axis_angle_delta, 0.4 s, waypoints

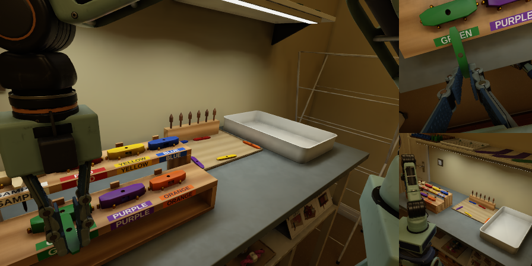R 494 376 145, -3 0 -100, -35 -94 1, 15. Base. Camera 224 499 409, 46 -81 -36, -85 -52 7

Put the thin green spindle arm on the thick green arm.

position: 0.0 0.2 -1.6; rotation: 0.91 -0.41 -0.02 0.5; gripper: 0.0
